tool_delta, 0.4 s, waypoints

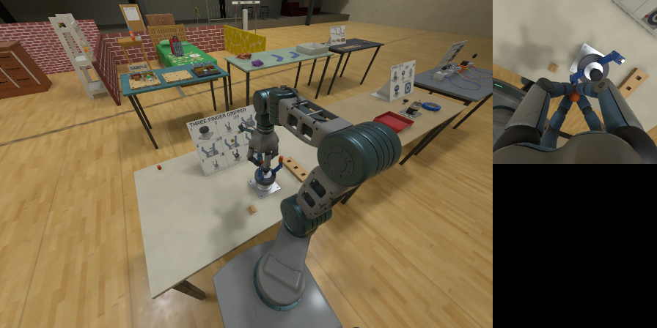R 64 485 470, 0 100 0, 97 0 25, 14, tips 0 -16 157, 16 0 157, 0 17 157, -17 0 157. Base. Head -24 47. Camera 721, 0 73 69, 100 0 0

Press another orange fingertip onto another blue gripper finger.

R502499510500502499486t500508496i487500493m500489494r513500494 B500500500
